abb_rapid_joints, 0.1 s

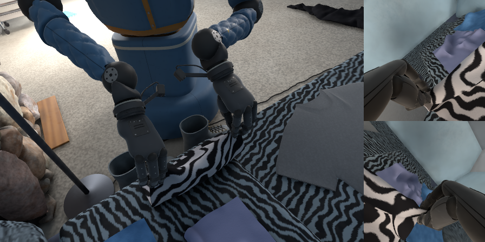R joints 86 -21 -98 38 -164 35 -127, 706 215 422, 32 0 -95, 70 68 24, 1, tips 16 37 125, 24 55 126, 6 53 127, -13 48 121. L joints 14 26 -9 120 -19 -80 64, 543 376 411, 11 11 -99, -71 -69 -16, 0, tips 15 -37 124, 24 -52 125, 6 -52 126, -13 -48 121. Torso joints 16. Camera 923 374 826, -67 -24 -70, -22 97 -12
T_ROB_R: MoveAbsJ [86.1,-20.9,-97.7,38.3,-163.9,34.5,-127.3], vmax, fine, tool0;
T_ROB_R: g_MoveTo 0.7;
T_ROB_R: Set_thumb [15.9,36.7,124.6];
T_ROB_R: Set_index [24.2,55.0,125.6];
T_ROB_R: Set_middle [5.6,52.9,126.7];
T_ROB_R: Set_ring [-12.6,47.6,120.5];
T_ROB_L: MoveAbsJ [13.6,25.5,-8.9,120.4,-18.8,-79.7,64.0], vmax, fine, tool0;
T_ROB_L: g_MoveTo 0.0;
T_ROB_L: Set_thumb [14.6,-37.2,124.0];
T_ROB_L: Set_index [23.9,-51.9,125.4];
T_ROB_L: Set_middle [5.6,-52.5,125.5];
T_ROB_L: Set_ring [-12.6,-47.5,121.1];
Set_torso [16.3];

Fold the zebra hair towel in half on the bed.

T_ROB_R: MoveAbsJ [87.0,-19.2,-97.6,42.5,-163.2,37.2,-127.5], vmax, fine, tool0;
T_ROB_R: g_MoveTo 0.0;
T_ROB_R: Set_thumb [21.6,75.1,106.0];
T_ROB_R: Set_index [22.1,32.5,114.8];
T_ROB_R: Set_middle [5.6,37.6,118.5];
T_ROB_R: Set_ring [-13.1,47.5,120.5];
T_ROB_L: MoveAbsJ [13.4,25.4,-8.6,122.2,-18.2,-81.3,63.3], vmax, fine, tool0;
T_ROB_L: Set_thumb [21.2,-72.1,106.6];
T_ROB_L: Set_index [22.0,-29.1,114.7];
T_ROB_L: Set_middle [5.6,-39.9,118.7];
T_ROB_L: Set_ring [-13.1,-48.2,121.1];
